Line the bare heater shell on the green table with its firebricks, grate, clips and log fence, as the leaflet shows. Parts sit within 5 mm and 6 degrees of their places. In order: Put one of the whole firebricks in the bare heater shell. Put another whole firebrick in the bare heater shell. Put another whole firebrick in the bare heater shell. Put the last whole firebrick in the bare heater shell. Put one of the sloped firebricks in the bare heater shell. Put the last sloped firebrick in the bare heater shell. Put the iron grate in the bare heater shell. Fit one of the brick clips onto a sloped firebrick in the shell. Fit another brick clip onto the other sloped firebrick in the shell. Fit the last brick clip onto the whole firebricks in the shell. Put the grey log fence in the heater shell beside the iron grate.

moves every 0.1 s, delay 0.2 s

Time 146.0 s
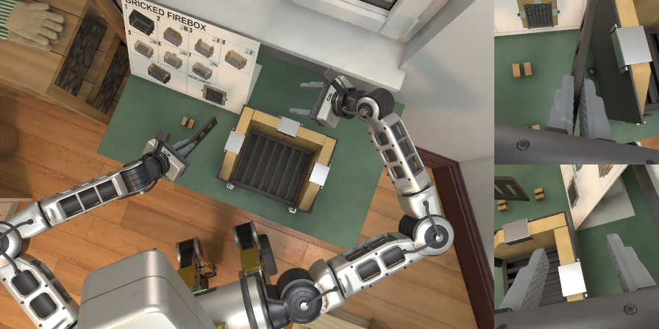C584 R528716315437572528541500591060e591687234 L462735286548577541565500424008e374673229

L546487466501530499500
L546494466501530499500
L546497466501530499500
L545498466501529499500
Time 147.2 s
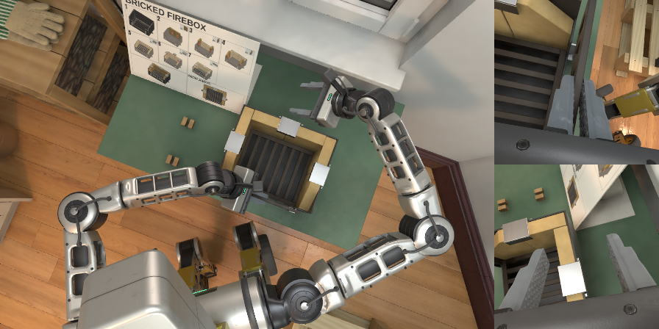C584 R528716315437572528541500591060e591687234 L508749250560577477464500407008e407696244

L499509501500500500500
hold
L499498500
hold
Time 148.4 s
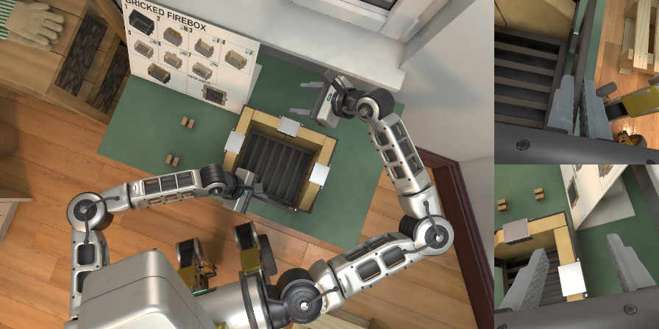C584 R528716315437572528541500591060e591687234 L508754251560577477464500407008e407700243

L501509503500500499500
L500509502
L500509500
L500511500e503503500
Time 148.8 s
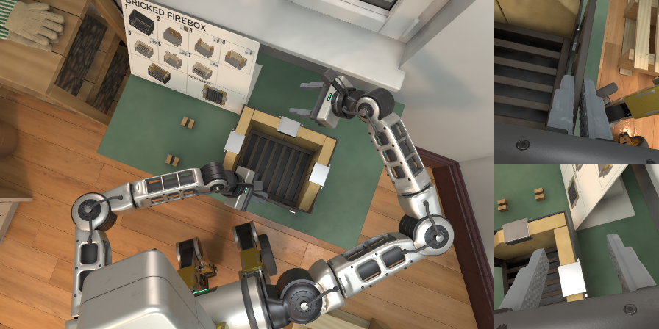C584 R528716315437572528541500591060e591687234 L509759252560576476464500407008e408704243

L500514499
L499517499
L499517499
L499514500
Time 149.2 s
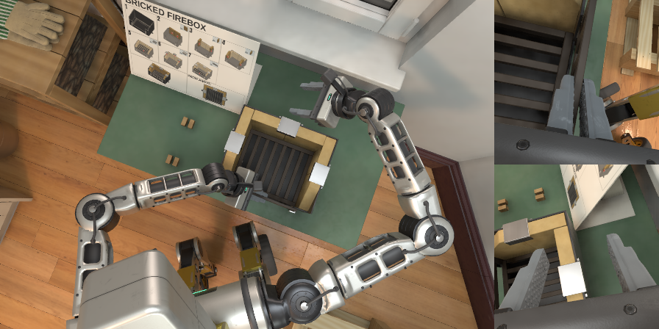C584 R528716315437572528541500591060e591687234 L509765252561576477464500407008e409707242

L500509500
L500503500
hold
hold
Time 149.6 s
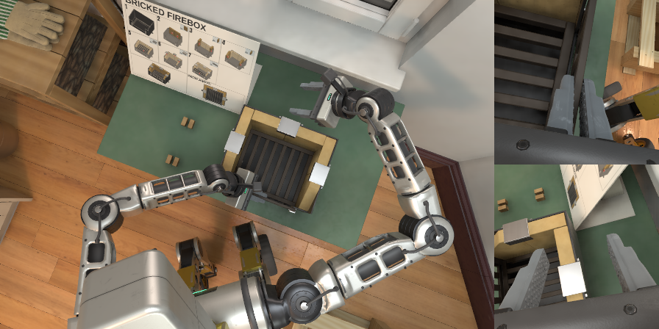C584 R528716315437572528541500591060e591687234 L509771252560576477464500407008e410710241

L500501500500500500514
hold
hold
hold
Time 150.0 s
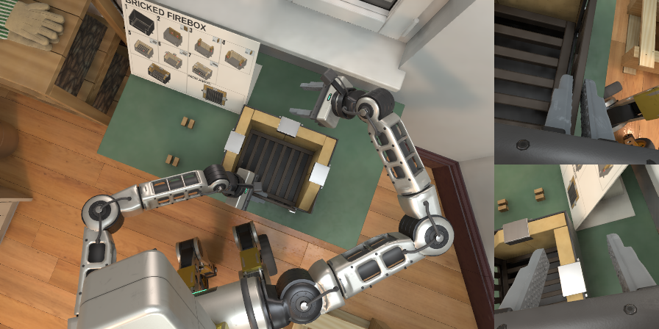C584 R528716315437572528541500591060e591687234 L509771252560576477464500407022e410710241

L499496500
L499488500
L499478500500500500512
L500470499
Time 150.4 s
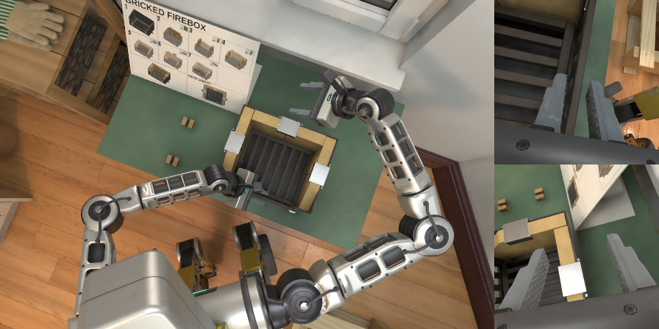C584 R528716315437572528541500591060e591687234 L509768252560576477464500407022e410709242

L500463499500500500528
L499458497
L496454491500500500513
L494452485
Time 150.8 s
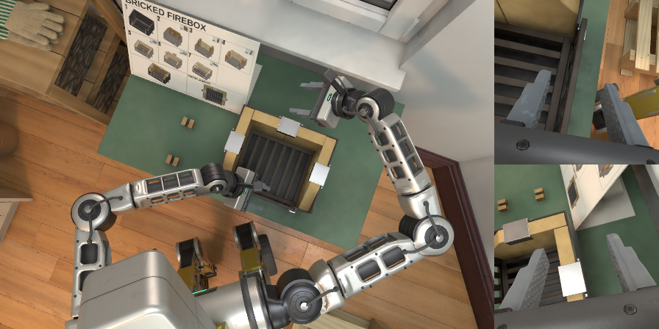C584 R528716315437572528541500591060e591687234 L508753251560576477464500407051e407700243

L492452481500500500511
L492454479
L493462482499500500504
L495474487
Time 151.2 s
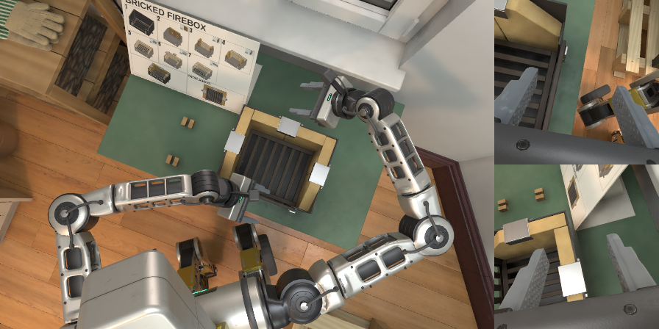C584 R528716315437572528540500591060e591687234 L505733244561576478465500406075e401687243

L497486493
L500494497
L500499500500501500500
hold
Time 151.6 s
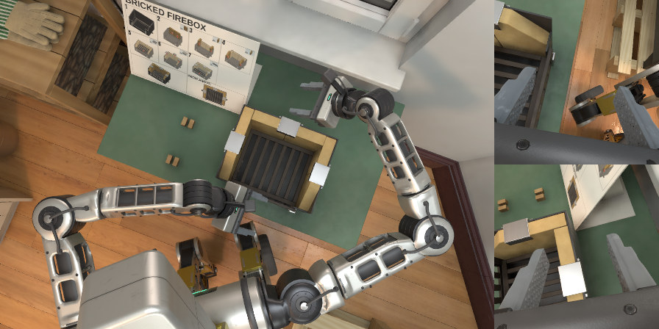C584 R528716315437572528541500591060e591687234 L504725240561576477465500406079e399682242

hold
hold
hold
hold
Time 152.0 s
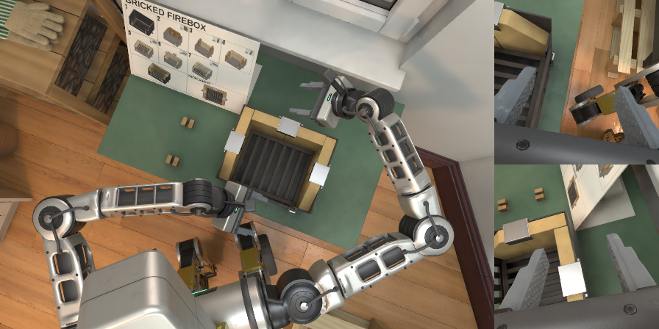C584 R528716315437572528541500591060e591687234 L504725240560576477464500407079e399683242

hold
hold
hold
hold
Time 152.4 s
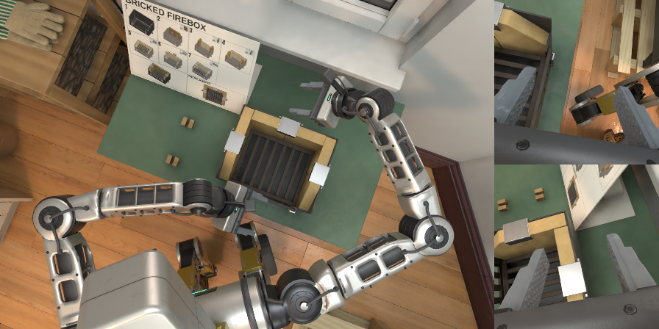C584 R528716315437572528541500591060e591687234 L504725240560576477464500407079e399683242

hold
hold
hold
hold
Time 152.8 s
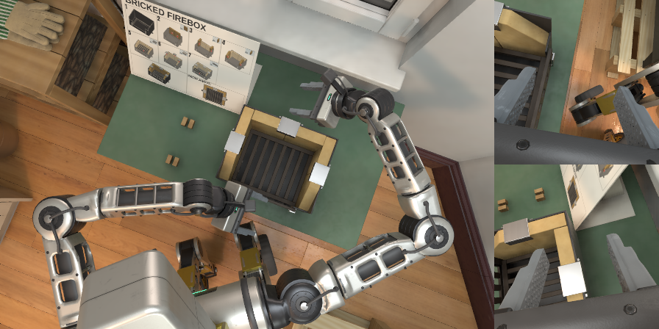C584 R528716315437572528541500591060e591687234 L504726240560576477464500407079e399683242

done
